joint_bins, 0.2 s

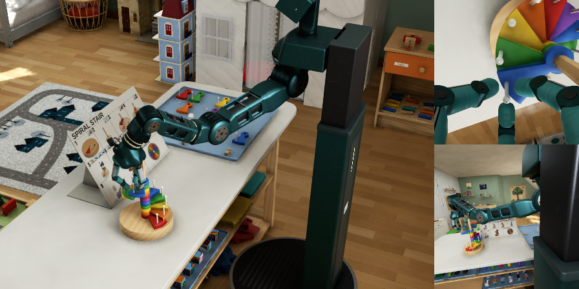R joints -64 71 52 -17 -89 -162, 386 544 210, 1 -7 -100, -76 -64 4, 22, tips 0 -19 152, 17 10 153, -17 10 152. Torso joints 506. Base. Camera -529 1862 1327, 37 -77 -52, -90 -43 1

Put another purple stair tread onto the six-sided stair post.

128 130 127 128 127 128 37 128 128 128 128 128 128 128 128 128 128 128 128 128
